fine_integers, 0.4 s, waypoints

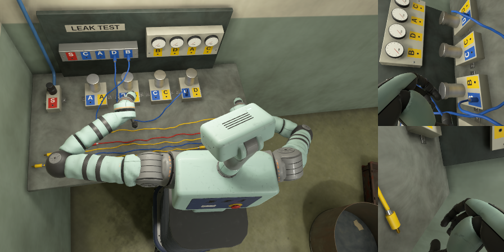R 429 -226 85, 8 -55 -83, 99 15 0, 15, tips 14 20 90, 14 58 91, 5 37 62. L 395 347 197, 30 42 -86, -85 52 -4, 14, tips 14 -21 91, 14 -58 91, 6 -36 63. Base. Camera -237 260 1340, 40 -15 -90, -6 -99 14
42877,-22615,8474,17305,20023,-5229,1462,1373,2020,9023,1413,5834,9117,544,3651,6240,39516,34685,19677,-12989,22940,3118,1419,1413,-2068,9075,1430,-5848,9129,557,-3648,6263,0,0,0

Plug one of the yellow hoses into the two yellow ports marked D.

42784,-21002,6697,17308,20043,-5207,1480,1418,2017,9078,1388,5878,9153,470,3694,6215,34756,46520,12852,-16865,20031,5276,1418,1403,-2075,9082,1432,-5843,9134,558,-3649,6274,-3,16,0
